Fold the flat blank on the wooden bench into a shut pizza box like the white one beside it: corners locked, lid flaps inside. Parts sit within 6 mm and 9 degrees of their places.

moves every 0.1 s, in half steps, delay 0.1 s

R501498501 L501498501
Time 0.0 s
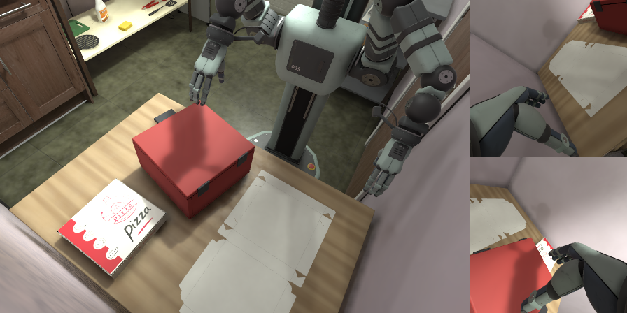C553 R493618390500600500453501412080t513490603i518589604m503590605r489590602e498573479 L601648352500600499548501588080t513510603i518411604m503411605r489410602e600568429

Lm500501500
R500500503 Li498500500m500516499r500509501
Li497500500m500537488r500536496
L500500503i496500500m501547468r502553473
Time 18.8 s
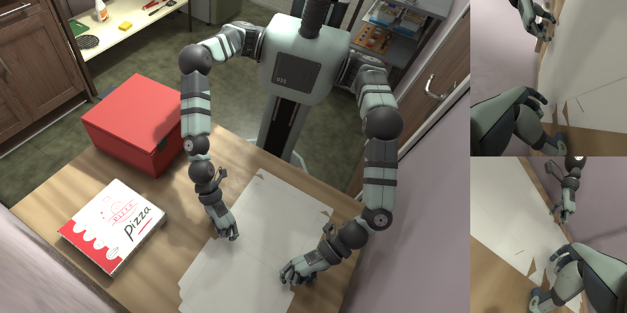C553 R506696329496598479569487428038t512504596i512574597m505536562r492534556e480614415 L553694295488588454597519512038t510495595i513426597m505463562r492466555e598618370

R517504491 L483502515
R513504493 L485502516t505501501
R500504503494498503500t502501500 L491502536507502501500t505500500
R489504512487496507500e482500510 L496502560513504501500t506500500
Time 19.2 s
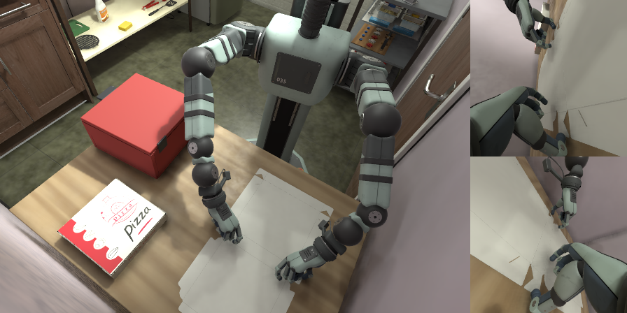C553 R508696327495598479569488428040t511503596i512574597m505536562r492534556e482615414 L551694298489588455598519512040t509497596i513426597m505463562r492466555e596616371

R483502517485498507500 L495502575517506502500t509498500
R485502519485498505500 L492500575517506502500
R495498511t503502500 L493496551511502503500t510497499
R504492504496500499500t504503500 L491492524506500503500t511496499
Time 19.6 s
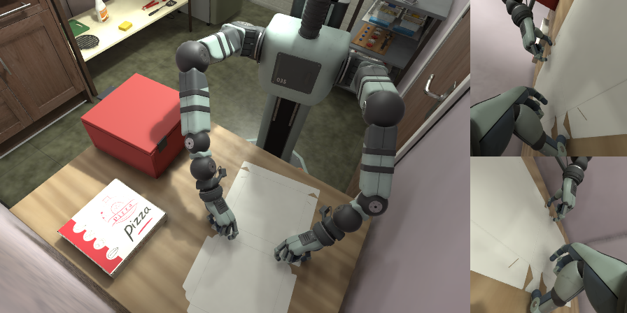C553 R504695330490595469571485431039t510503596i512574597m505536562r492534556e478613417 L551694311487592464598517510041t510499597i513426597m505463562r492466555e595608374

R511486500t505503500 L490488510t509495498
R514480500t505505499 L487480507t507494498
R518476498t506505499 L485476510t505493498
R523476497t506506498 L479476513t504493498
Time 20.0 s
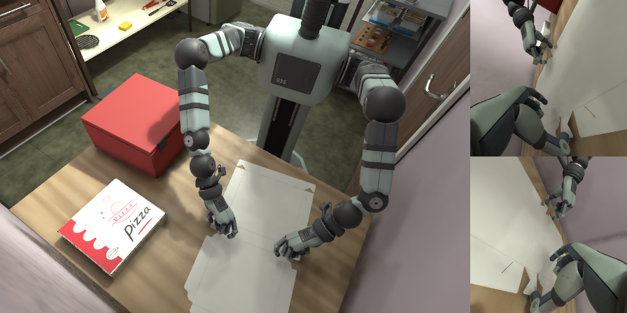C553 R504693329490594469571484431041t510501597i512574597m505536562r492534556e478611418 L550691312487593465598518510041t515499596i513426597m505463562r492466555e594606375

R527480495t507507498 L476482513t504493498
R520482494499500499500t500501500 L483482506t496500500
R521484492494498494500t497498500 L479484508499502507500t494503501
R521490490488496489500 L476488508498506514500
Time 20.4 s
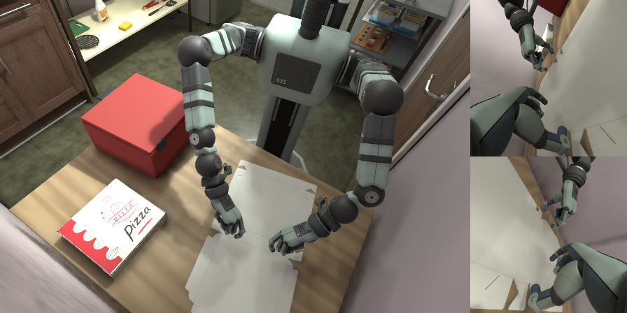C553 R509689328492594468571483432036t515507596i512574597m505536562r492534556e480609417 L546688314486593465598519510035t517493595i513426597m505463562r492466555e592602377

R522498491484494485500t498498500 L475498509496508521500
R520504497483494486500 L480504509496506521500
R497502506491498495500 L504504501
R473498513501500501500 L530498492500500497500
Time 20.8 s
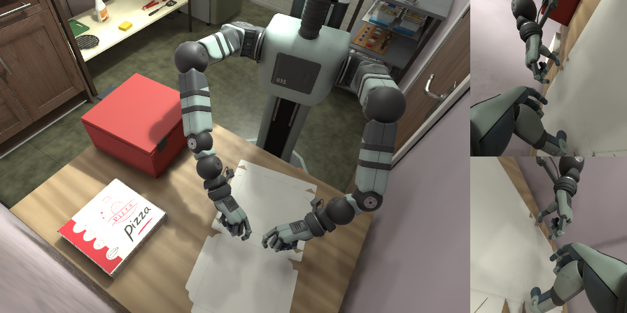C553 R514689326502591458571469437038t513505596i512574597m505536562r492534556e478613417 L541688315472589465595532505038t513495596i513426597m505463562r492466555e595606375

R462494517507502507500 L539494488501498490500
R461496512509504508500 L536494482501494490500
R456498488506510508500 L526500464500490492500
R452504463502514510500 L511504445497488492500
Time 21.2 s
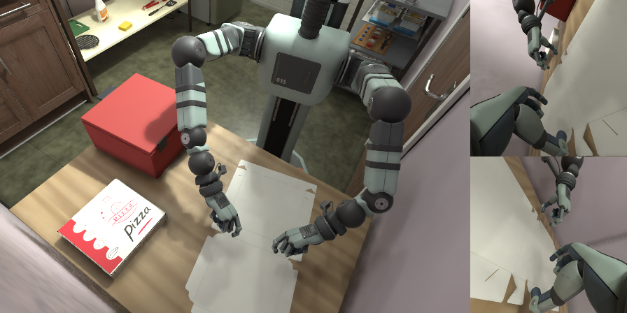C553 R505688328497593462571476434038t513504596i512574597m505536562r492534556e476611419 L548687311478591464596526508038t513495596i513426597m505463562r492466555e597605375

R458518454499516510500 L503518439496486490500
R465528461499516510500 L500528448494484492500
R481524479500510506500 L499526472
R496516496500504503500 L498516493
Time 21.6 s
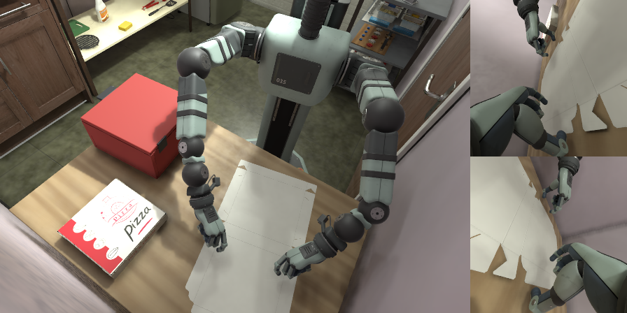C553 R497693319486592463565480426038t513504596i512574597m505536562r492534556e479616415 L549692299487591460596521517038t513495596i513426597m505463562r492466555e596612372

R503512503 L499512504
R503510503 L497510506
hold
L500504503
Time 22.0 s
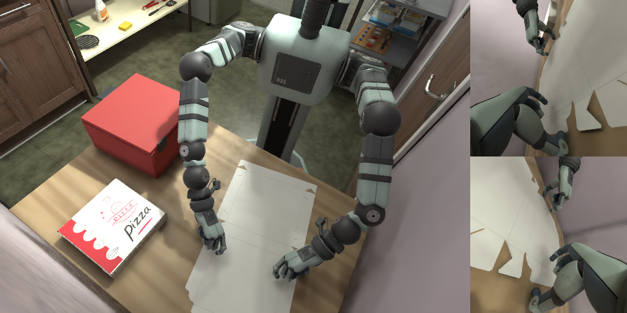C553 R497695318485592463564481426038t512504595i512574597m505536562r492534556e480619414 L549694299487591460596521517038t512495595i513426597m505463562r492466555e596615372

hold
hold
R509490525503494497500 L513490527504504498500
R518480548506488497500t501500501 L527478550507508498500t501501501
R521480559508486497500 L531478560507510498500
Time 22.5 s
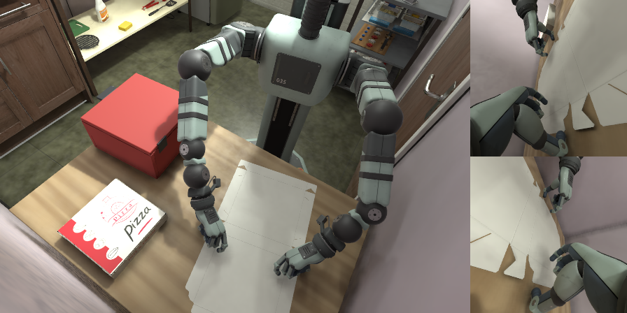C553 R498695321487593465566482427038t512504596i512574597m505536562r492534556e480617415 L551693302488592462597520516038t512495596i513426597m505463562r492466555e596613372

R523492555508486497500e481482517 L528490557506510497500
R515506534506490497500 L518506533504506498500
R504514510 L503512511t500499500
R503516500 L499516501
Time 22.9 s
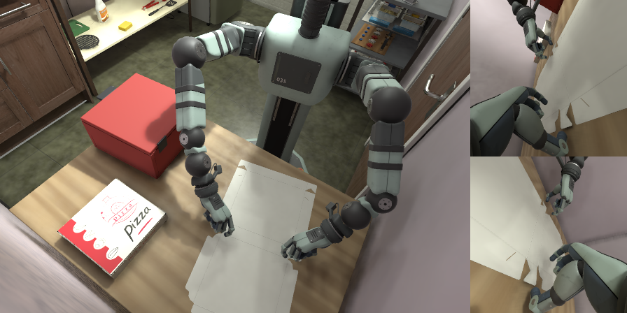C553 R502694331492594468572483432038t513504596i512574597m505536562r492534556e476612419 L555692311487593466598518511039t513496596i513426597m505463562r492466555e597606374

R503512500 L499512501
R503506503 L499506504
hold
Rt501500500
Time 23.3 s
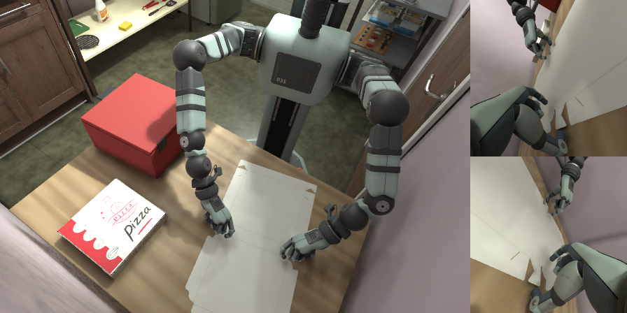C553 R502695330492594468572484432038t512504596i512574597m505536562r492534556e476613418 L555694311487593466598518511038t512495596i513426597m505463562r492466555e597607374

Lt501501500
hold
R506502500 L497500503t502501500
R513498498t502500500 L492500506
R517498497 L486500506
R517498497 L483500509t502500500
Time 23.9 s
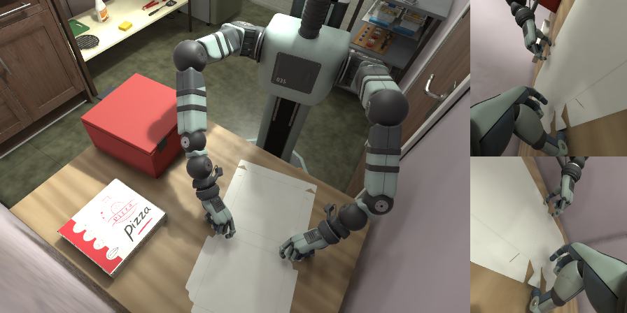C553 R503695330491595469572484432038t512504596i512574597m505536562r492534556e477613418 L554694311487593466598518511038t512496596i513426597m505463562r492466555e596607374

R513494498 L486496509
R510488498t501501500 L489490506
R510484498 L490484504t503498500
R513480498 L489480506t503497500
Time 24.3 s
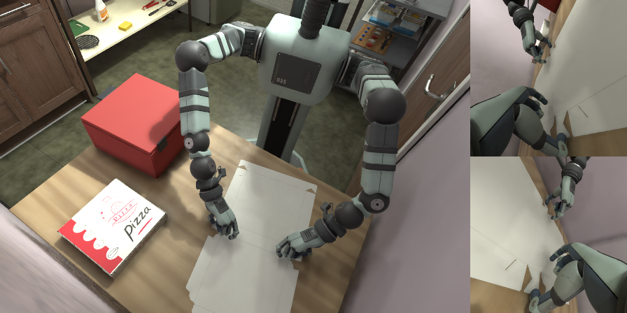C553 R505695329491595469572484432040t512503596i512574597m505536562r492534556e478612417 L552694312487593466598517512040t511498596i513426597m505463562r492466555e595606375

R517478500t502503500 L486478509
R521478498t502504499 L482478510t504496499
R524482495t503505499 L476482511t504495499
R525486494499500499500t504505499 L475486512500500503500
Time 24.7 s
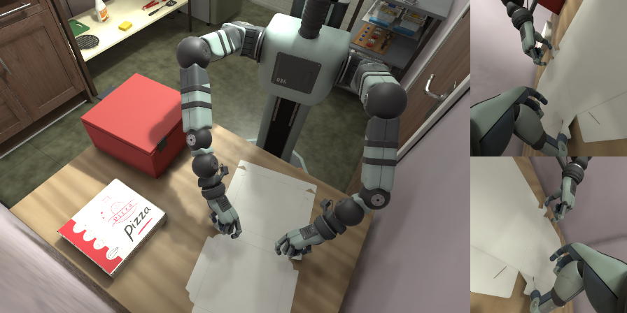C553 R507690328491594468572484432040t510502596i512574597m505536562r492534556e479610417 L551689313487593465598518512040t511498597i513426597m505463562r492466555e594603376

R527490489493498493500t505505499 L471490511499502510500t505495498
R527496487488494489500t505503499 L468496508499506516500
R524504489484492485500t504501500 L472506506496508521500t505498499
R521504495483494483500t500499500 L479502508495506523500t501501501
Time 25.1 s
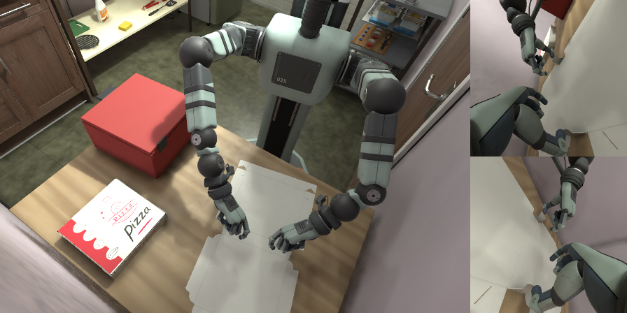C553 R512688327494594466572480434036t513507595i512574597m505536562r492534556e480611416 L546687315484592465597521510036t513494595i513426597m505463562r492466555e593603377

R499500507491498492500t498498501 L504498504t498502501
R473494513501502501500 L528494496501500499500t497502501
R461494515507502507500 L539494491501498490500
R459496511507504507500t499499500 L538496481501494490500
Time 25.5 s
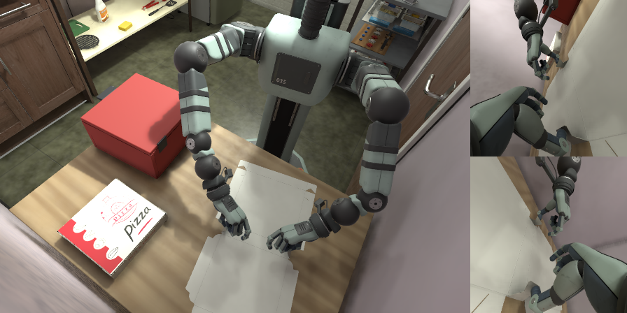C553 R512688326501591459572471437037t514505596i512574597m505536562r492534556e477613418 L545687314473590465595531507037t514495596i513426597m505463562r492466555e597605375

R456498488506510508500 L526500461498490490500
R452504463502514510500 L513504443497488492500
R458516454500516511500 L503518439496486490500
R466528460499516510500 L500530448494484492500
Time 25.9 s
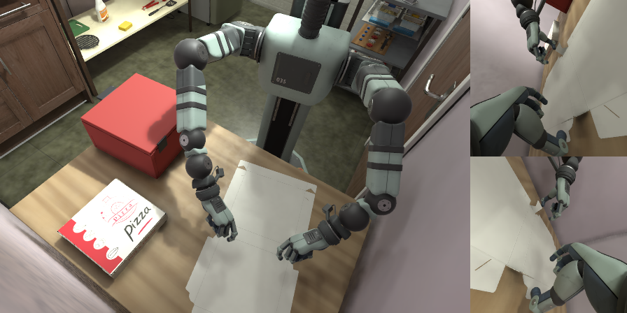C553 R502688323493592463570477432038t513505596i512574597m505536562r492534556e478613417 L551687306482591463596524512037t513495596i513426597m505463562r492466555e598607374

R482526478499510507500 L498526473496490496500
R496518496 L498516493
R503510503 L499510504
R503510503 L499510504
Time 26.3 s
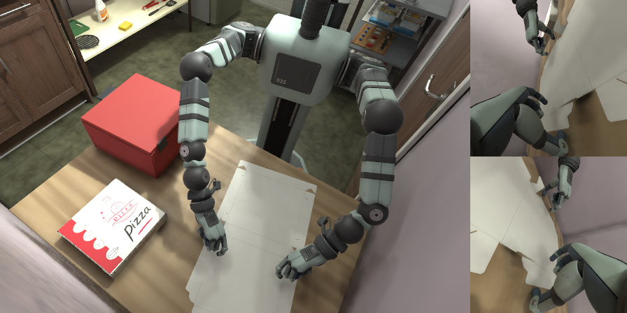C553 R498694317486592463565481427038t513504596i512574597m505536562r492534556e481618414 L551693298488591460596521519037t513495596i513426597m505463562r492466555e596613372

R501506501 L499506504
R501502501 L500504503
hold
Lt501501501
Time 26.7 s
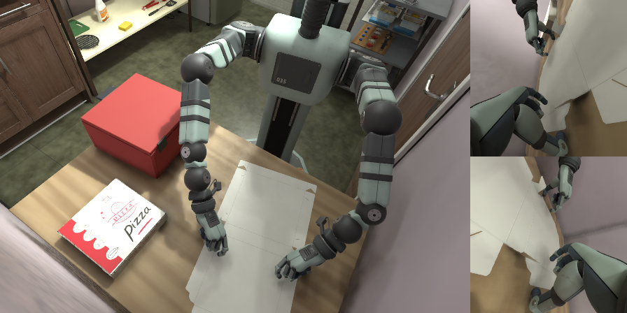C553 R498695317486592463565481427038t512504596i512574597m505536562r492534556e482619413 L550694299488591459596521519038t512495595i513426597m505463562r492466555e596614372

hold
R507502498 L494504503
R514502494 L490504504500498500500
R520504491 L485504507
R518502492 L482502508
R514498497t502500501 L483498509
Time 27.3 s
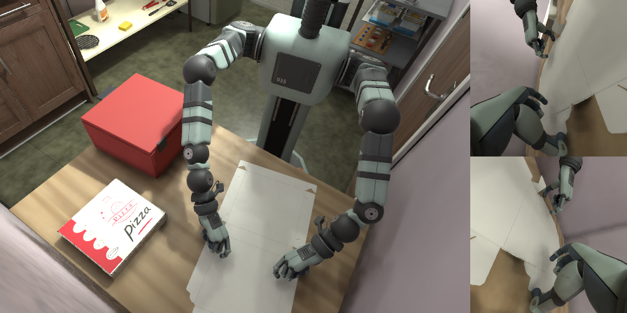C553 R500695316486592463565481427038t511505596i512574597m505536562r492534556e483620412 L549694299489590459596521520039t511496596i513426597m505463562r492466555e595614372

R513492498t504502500 L485492507t505498500
R511484500 L487486507t506496500
R509480503t505505499 L492480506t507495499
R497486509t506506499 L506486503t507493498
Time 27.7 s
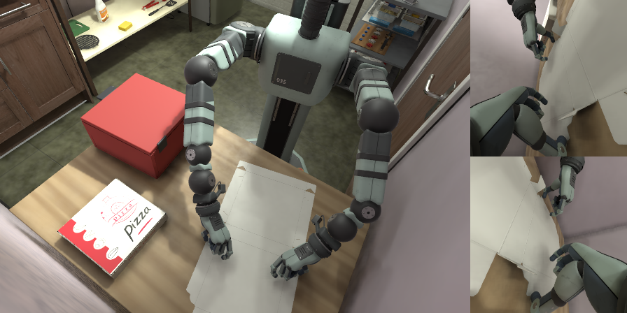C553 R501695315485592464565482427042t509501597i512574597m505536562r492534556e484619412 L548694299490591459596520520042t509500597i513426597m505463562r492466555e594613373

R486500512t506506499 L517500500t507493498
R486514509t506505499 L514514500t506494498
R497516503 L504516501
R511508497t502501499 L489508506t502499499
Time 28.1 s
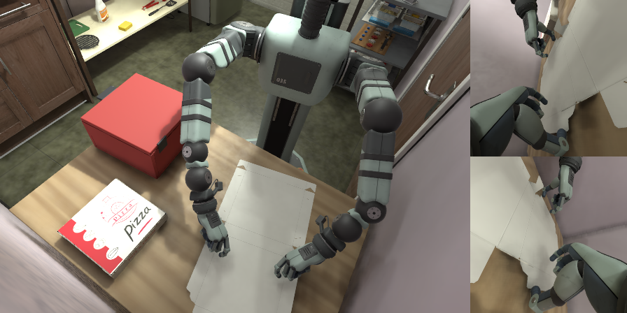C553 R499694317486592463566481427037t514506596i512574597m505536562r492534556e482619413 L550693299489591459596521519036t515494595i513426597m505463562r492466555e595613372

R523500497 L479498510t501499500
R524490495t501502499 L475490512t501499500
R524480495 L476480511t502497500
R527472495 L476472511
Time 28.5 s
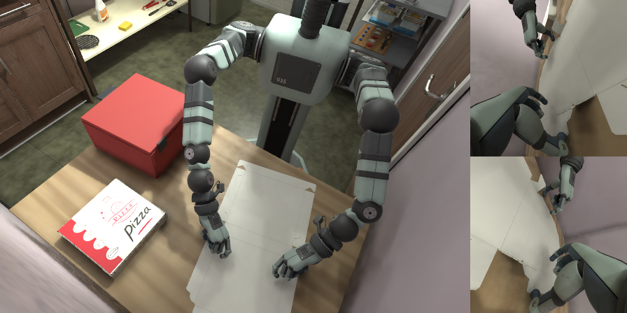C553 R500695316485592464565482426040t511502596i512574597m505536562r492534556e484620412 L548694299490591459596520520040t512498596i513426597m505463562r492466555e594613373

R530472498t506506499e506498497 L475472515t506493499
R531478496t508507499e507502496 L472478515
R530488492498498496500t510507499e514504494 L471488513t509492499
R531494488494496492500t510505499e508512494 L468494508500504508500
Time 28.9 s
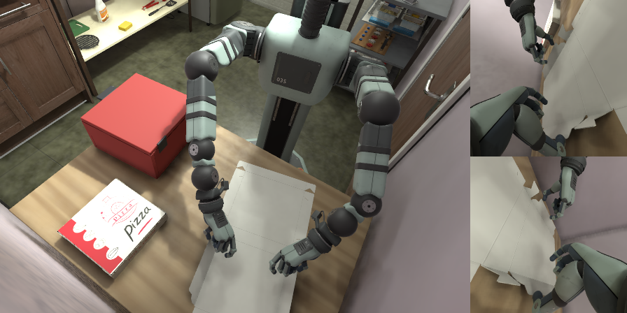C553 R503689315485592463566481427039t508504596i512574597m505536562r492534556e485617412 L545688300489590458596520519039t508497596i513426597m505463562r492466555e592609374

R527502487488494489500t508503500 L469500506498506517500t508496499
R525506488481492485500t505501500 L472508509495508523500
R523504497480492484500t502500500 L478504512492508526500t502499500
R500498508490496493500t500499501 L503498506496504513500t501500501
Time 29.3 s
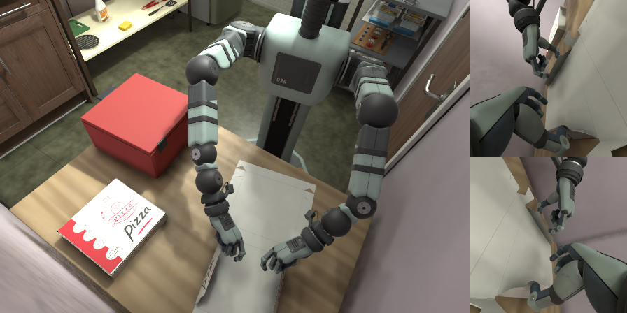C553 R510689312493589456567471432035t517508595i512574597m505536562r492534556e485620412 L539687302479588458594530515034t517492595i513426597m505463562r492466555e593611374

R475494515501502501500t499499501 L530494495500500497500t499501501
R461492515507504507500t498498501 L541492486503496491500t498502501
R461494521510504507500t497498501 L542496493504496490500t497503500
R474496550509500505500t496498500 L549496524504500490500t497503500
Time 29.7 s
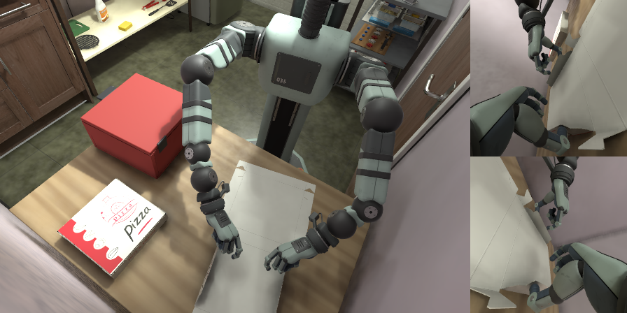C553 R506688313495589454567469433036t517506596i512574597m505536562r492534556e482620413 L542687301476587457593533514035t517493596i513426597m505463562r492466555e596612372

R492496584507496501500 L557496562504502493500t497502500
R508496604506494500500 L555494585504504496500
R517498604507494501500e466456542 L549496594504506496500
R524502600507494501500 L543500594504506496500
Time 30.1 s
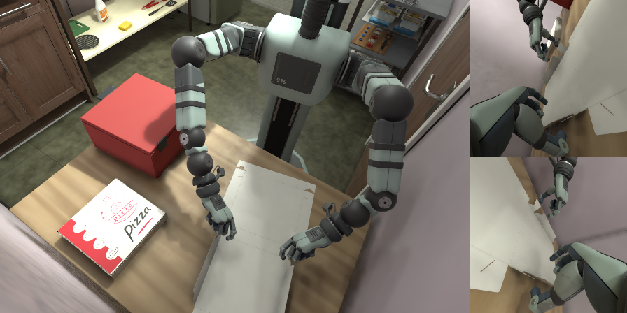C553 R504688328494591459569474432038t513505596i512574597m505536562r492534556e475609420 L554687311481590460595527514038t513495596i513426597m505463562r492466555e598602376

R528502595508494500500 L541502591506506494500
R529502597508494500500 L539502592506506494500
R531504598508494500500 L536502595506506497500
R532504600507494501500 L535502597506504497500
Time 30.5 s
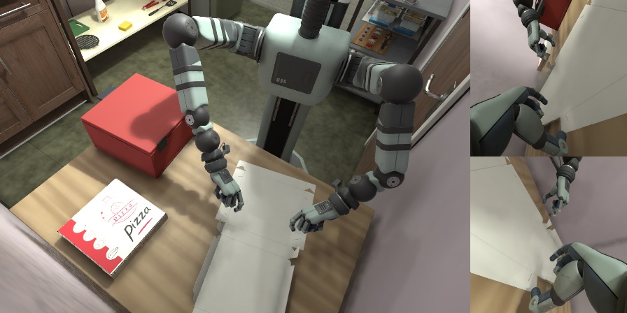C553 R509688349495593463572478434038t513504596i512574597m505536562r492534556e470600429 L563687330483591463597523511038t513495596i513426597m505463562r492466555e599593381

R532506597507494501500 L534504595506504494500
R535508594508494500500e488486524 L531506595506506494500
R533510593508494500500e489490520 L531510595506506494500
R535516591507492501500e493496513 L531516595507506496500
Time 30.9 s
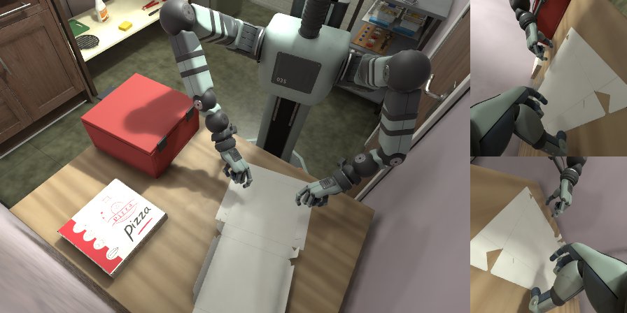C553 R516690370496595468575482436038t513504596i512574597m505536562r492534556e467595436 L570688351484593467598519509038t513495596i513426597m505463562r492466555e601587384

R535522583507494501500e494504503 L528520584506504497500
R524520550504496501500 L517520552503502497500
R510516518 L505516518
R501514501 L497516503
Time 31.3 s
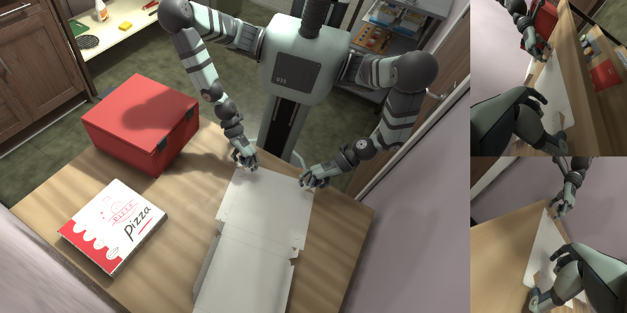C553 R522693387496596472577485438038t513504596i512574597m505536562r492534556e466596437 L576692368486594470598516506038t513495596i513426597m505463562r492466555e605588383

R501512499 L497512500
L500506503
R501504501
hold
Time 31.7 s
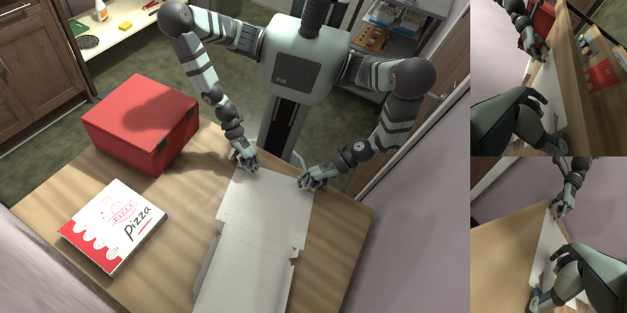C553 R522695387496596472577485438038t512505595i512574597m505536562r492534556e466597436 L575695368487595471599516506038t513495596i513426597m505463562r492466555e605590381

Rt501500501 L500500500
hold
hold
L500500500
Rt502500501
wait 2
R504504498 L493504502
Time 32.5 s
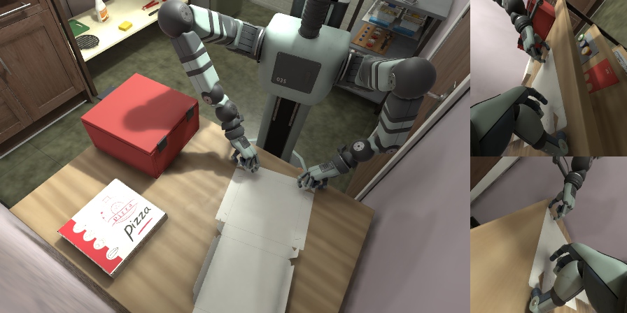C553 R523695387496596472578486438038t512504596i512574597m505536562r492534556e466597435 L575695368487595471599516506038t513495596i513426597m505463562r492466555e605590381

R507502496501498499500t502500501 L485506505500498500500
R511502494 L480506506
R514502494 L483504506t502501501e479506499
R513498495 L486498506e484502502
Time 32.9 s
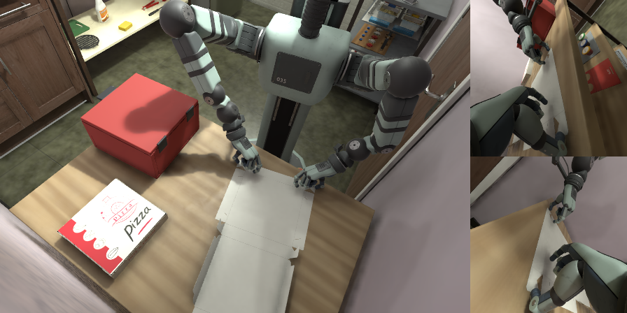C553 R524695386496596473578486439039t512504596i512574597m505536562r492534556e467596434 L573695368487595470599515507038t510495595i513426597m505463562r492466555e602591382

R511492497499500499500t503503500 L490494504t504499501e492498503
R510486498 L493486504e497494509
R506480500t503505499 L496482504t505496500e499488510
R493488507t503506499 L510490501t505495499e511498500
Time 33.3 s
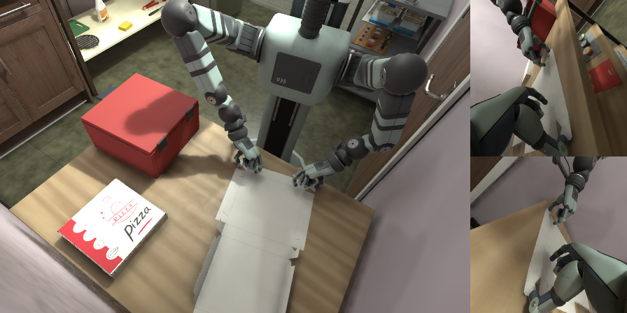C553 R525694385496596473578487439042t512501597i512574597m505536562r492534556e469595434 L571693369488595470599515507042t511500597i513426597m505463562r492466555e600589383

R480502512t502506498 L523504497t505494499e524510487
R483514506t501504499 L518514495e521518484
R496516502 L506516500t499499499e505518486
R511510497 L490510504t497501500e490512493
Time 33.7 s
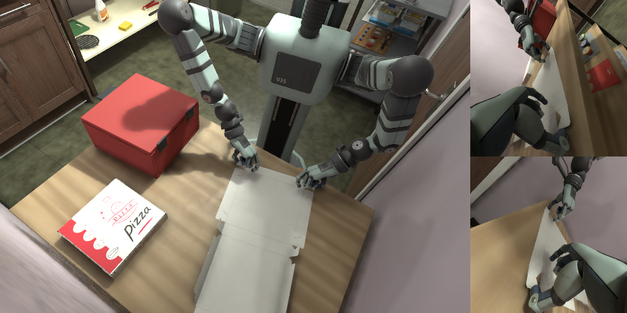C553 R522695386496596473578486439036t515507596i512574597m505536562r492534556e466596436 L574695368487595471598516507036t516494596i513426597m505463562r492466555e603590382

R521500495 L480502509e482504502
R520488494t499500500 L480492509e480494509
R517478494 L483482506t501499500e485486516
R517474494t502504499 L483476506e486480520
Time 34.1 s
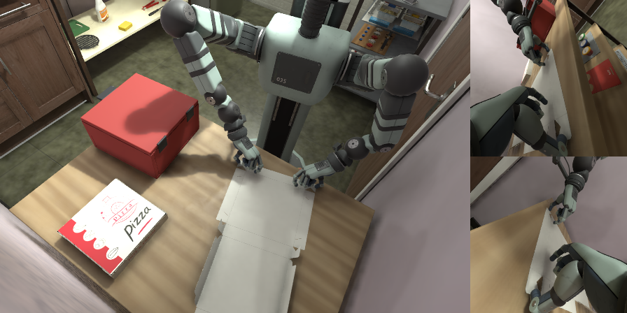C553 R525695386496596473578486439040t512503596i512574597m505536562r492534556e468596434 L572694369488595470599515507041t511499597i513426597m505463562r492466555e600590383

R520474497 L482476510t503495499e484482520
R523478497t503506499 L478478512t504493499e481486520
R522484494499500499500 L478484509500500503500e482490516
R521486490494498494500t500499500 L479486505499502507500e500500503
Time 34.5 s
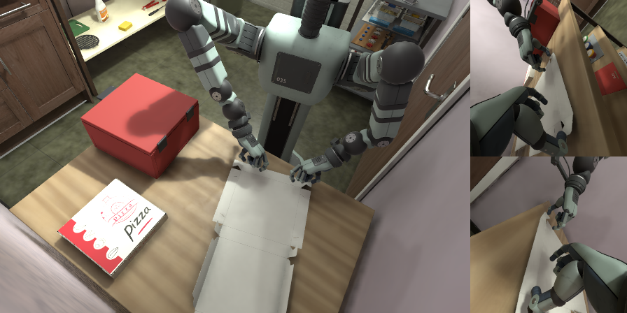C553 R528690384496596473578486439037t513506595i512574597m505536562r492534556e472592434 L568690370487595471599516507038t513496596i513426597m505463562r492466555e597585387

R522490491490496488500 L476488505499504516500e518514484
R525498494485494483500 L476498508498506523500t500501500
R520504497485494483500 L482504510498506523500t499502500
R497504503t499499500 L504502501497504511500
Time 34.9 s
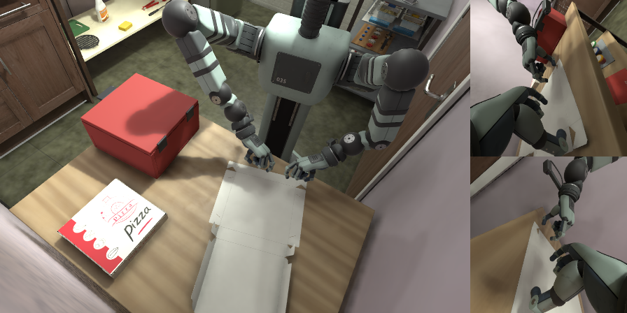C553 R534688382506594465578474443037t513505595i512574597m505536562r492534556e469595433 L562688371475592470596528504037t514494596i513426597m505463562r492466555e600588384

R473498511501502501500 L527498492500500497500
R462494517506504508500 L538494489501496490500
R459496514507502510500 L539496485500496489500
R452496493507502507500 L533496462501498490500
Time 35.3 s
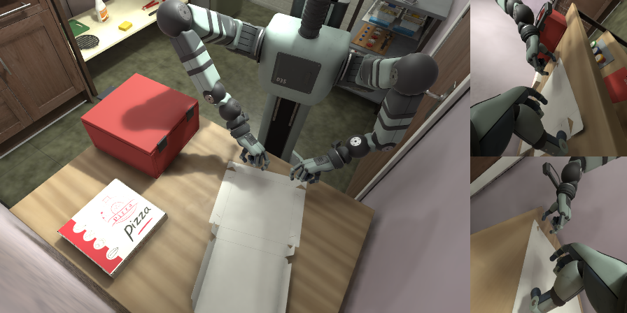C553 R528688384505594466578475443038t512504595i512574597m505536562r492534556e465597436 L568688370476592470596526504038t513495596i513426597m505463562r492466555e605588383

R443496470506502506500 L525498436501498493500
R448502453504502507500 L508502422501498493500
R462508442504502507500 L492510421500498492500
R477520440506502506500 L480520428500498492500
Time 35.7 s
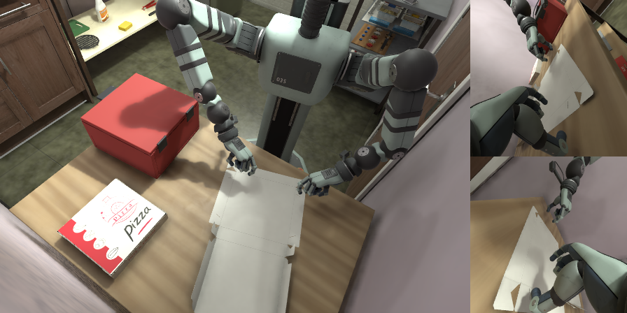C553 R517688377500595470578482441038t512504595i512574597m505536562r492534556e464594440 L571688356482594471598520506038t513495596i513426597m505463562r492466555e604587384

R484528447504502504500 L476528438501496493500e463534484
R494526469502502504500 L482526464
R498518490 L493518490499500499500
R504510501 L500512503
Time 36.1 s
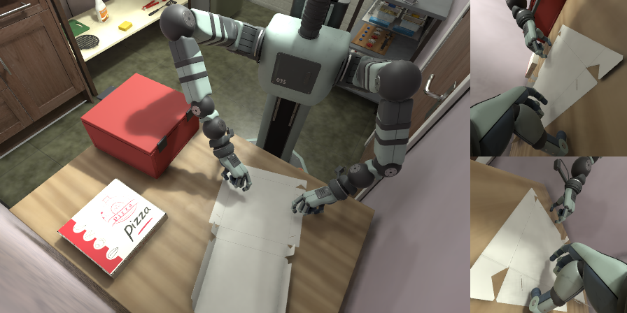C553 R514694367496596473578486439038t512504595i512574597m505536562r492534556e468598433 L567694345486595471598516507038t513495596i513426597m505463562r492466555e598592381

R504510504 L500510506
hold
R500504500
L500506500
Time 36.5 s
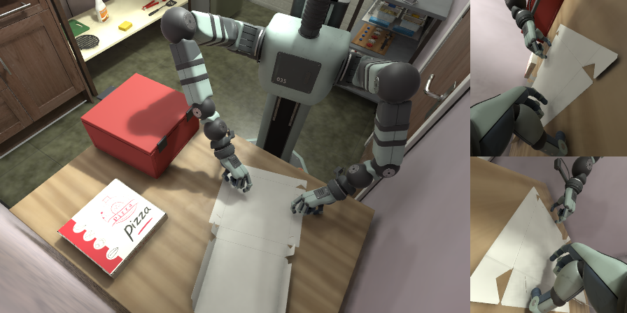C553 R515695367496596472578486439038t512504595i512574597m505536562r492534556e468599431 L567695345487595471598516507037t511495595i513426597m505463562r492466555e597594381

Lt502501501
R500498503t501500501 L500502506
R496482518500496500500 L502488532500496500500t502501502
R494464538500494500500 L504474562500494500500
R492464558499494499500 L506470580499494501500
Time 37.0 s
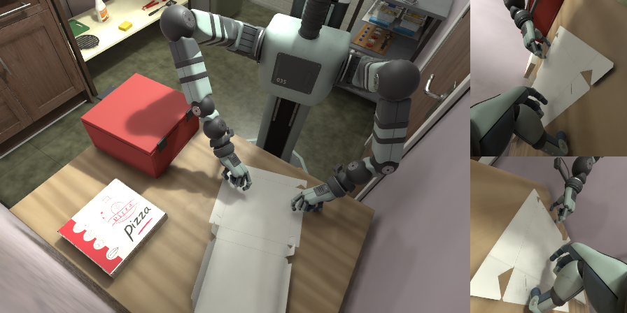C553 R514693369496596473579486441038t513504596i512574597m505536562r492534556e468598433 L568694349488595471598515509038t513496596i513426597m505463562r492466555e597592382

R492480567500492500500e469488547 L506480586499494501500t500500499
R493506562500492500500e470506535 L505500582500492500500
R496524551501494499500e475516518 L500516572501494501500t499500499
R499526530 L498520542501496501500
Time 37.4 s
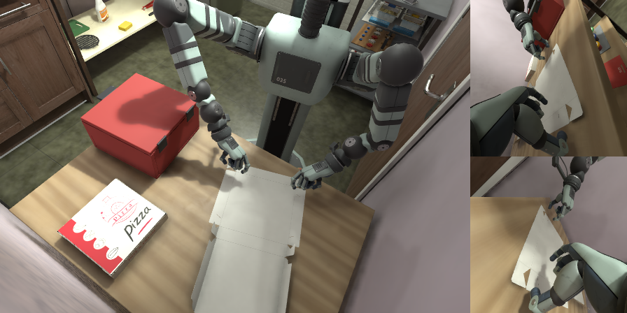C553 R513691383498596472582485445038t513504596i512574597m505536562r492534556e462595442 L569691367489595469598516514038t513496596i513426597m505463562r492466555e597586386

R503518511500498500500 L499518516
R504514504 L502516504
R503510500 L500512503
R501506501
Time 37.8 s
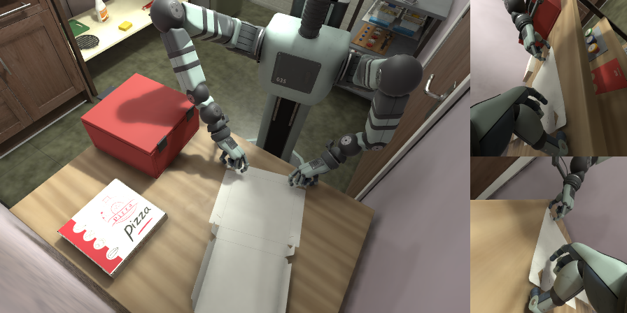C553 R513695385499596472583485446038t513504596i512574597m505536562r492534556e460598442 L568695370489595470597516515038t512495595i513426597m505463562r492466555e597590383

L500506500t501500501
R500504500 Lt502500501
hold
R501504499 Lt503501501
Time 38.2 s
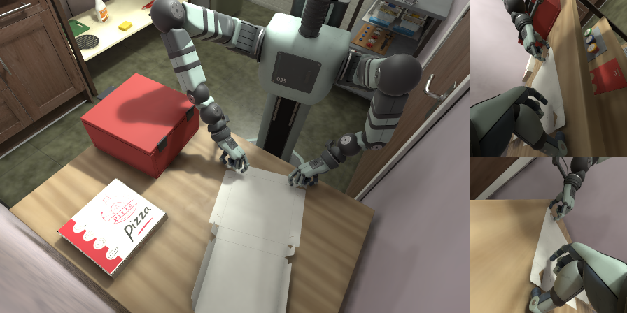C553 R513695385499596472583485446038t512504596i512574597m505536562r492534556e460598442 L568695371489595470598516515038t511495595i513426597m505463562r492466555e597590383

R507502498 L496502502
R511500497 L492498503t504501502
R517500497 L485498505
R518498498 L483498506
